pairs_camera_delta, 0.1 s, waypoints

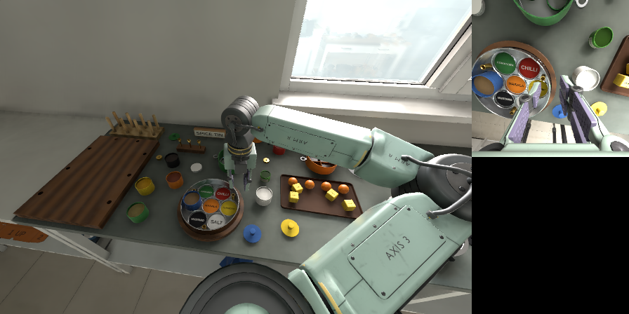R 9 83 561, -1 71 70, 100 -4 5, 34. Base. Camera 552, 0 -71 -70

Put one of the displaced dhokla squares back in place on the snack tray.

position x=+75 y=-7 z=+10 rotation rx=+0.0 ry=-1.3 rz=-1.6 | base forward=+0 left=+0 turn_left=+0.0
